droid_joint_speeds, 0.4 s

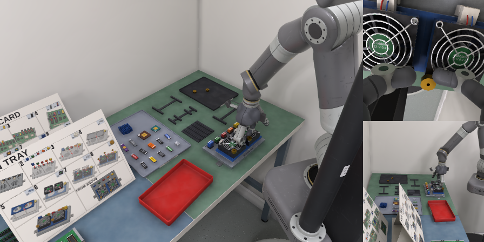R joints -62 14 -48 136 6 42 45, 404 105 70, 0 0 -100, 58 -82 0, 19, tips 0 -21 157, 30 124 157, 0 21 160, -30 125 157. Torso joints 736. Base. Camera -386 576 885, 75 -19 -63, -27 -96 -3

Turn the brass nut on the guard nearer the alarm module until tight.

[-0.21, -0.21, -0.08, 0.21, -0.22, -0.10, 0.32, 0.86, 0.000, -0.003, 0.001, 0.000, 0.000, 0.000, 0.000, -0.002, -0.001, 0.000, 0.000, 0.000, 0.000, 0.000, 0.000, 0.000]
